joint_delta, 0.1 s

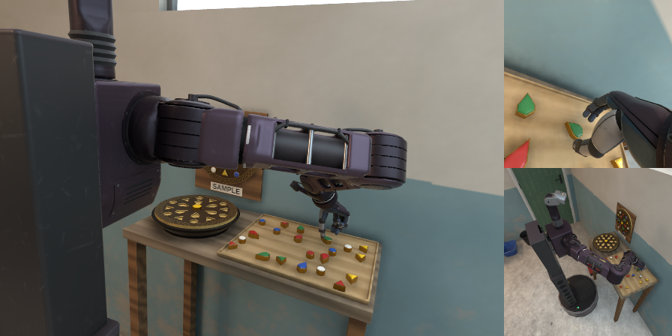R joints 81 71 -105 105 40 -62 89, 493 -374 40, 0 0 -100, 82 -57 0, 37, tips 12 15 104, 20 64 105, 6 64 105, -8 34 55, -18 33 50. Torso joints 677. Base. Camera -351 -411 422, 92 31 -25, 33 -94 7

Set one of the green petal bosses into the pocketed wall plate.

R491493499492494503511498t500503500i500499500m499499500r500500500l500500500 B500500500
